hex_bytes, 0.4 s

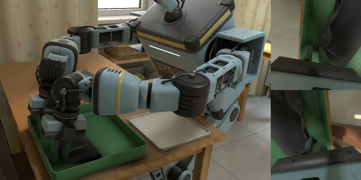R -269 484 746, -16 98 -11, -84 -20 -51, 19. L -190 485 622, -16 98 -11, 84 19 51, 20. Base. Camera 506, 2 40 92, 100 -5 0

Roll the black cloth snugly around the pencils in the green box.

8028227C087180D805D4C7FE7DF7BE7A88017FFD25800800800
